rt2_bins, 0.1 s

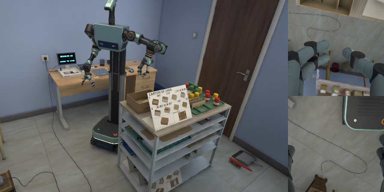R 97 -278 802, 0 1 -100, -9 100 1, 126, tips 0 -75 146, 12 74 147, -12 74 147. L 467 498 1220, 19 -21 -96, 48 87 -9, 20, tips 0 19 145, 12 -18 147, -12 -18 147. Base. Camera 1855 944 1751, -86 -25 -45, -32 94 9

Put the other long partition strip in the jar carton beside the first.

0 128 128 128 128 128 128 0 128 128 128 128 128 128 128 128 128 128 129 128 128 128 128 217 128 128 128 128 128 128 128 128 128 107 140 125
